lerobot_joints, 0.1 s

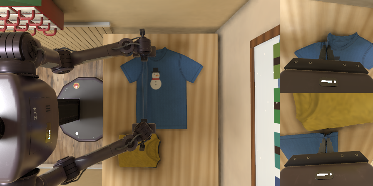R joints 6 0 -22 79 -17 -83 -51, 453 -70 844, 3 0 -100, -100 2 -3, 3. L joints 2 1 13 83 -11 -84 -93, 461 302 845, 3 0 -100, 100 -2 3, 4. Torso joints 900. Base. Camera 457 69 2092, -2 3 -100, 100 -2 -2
{"right_j1.pos": 6.3, "right_j2.pos": 0.3, "right_j3.pos": -21.7, "right_j4.pos": 79.4, "right_j5.pos": -16.7, "right_j6.pos": -82.9, "right_j7.pos": -50.8, "right_grip.pos": 3, "left_j1.pos": 2.2, "left_j2.pos": 1.0, "left_j3.pos": 13.2, "left_j4.pos": 83.4, "left_j5.pos": -11.1, "left_j6.pos": -83.8, "left_j7.pos": -93.1, "left_grip.pos": 4, "t1.pos": 900.2, "forward.pos": 0.0, "left.pos": 0.0, "turn_left.pos": 0.0}

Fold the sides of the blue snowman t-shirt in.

{"right_j1.pos": 6.0, "right_j2.pos": 0.7, "right_j3.pos": -21.7, "right_j4.pos": 82.3, "right_j5.pos": -16.9, "right_j6.pos": -84.1, "right_j7.pos": -50.4, "right_grip.pos": 0, "left_j1.pos": 1.8, "left_j2.pos": 0.4, "left_j3.pos": 13.9, "left_j4.pos": 86.3, "left_j5.pos": -11.7, "left_j6.pos": -84.8, "left_j7.pos": -93.3, "left_grip.pos": 0, "t1.pos": 900.2, "forward.pos": -0.3, "left.pos": 0.1, "turn_left.pos": 0.0}
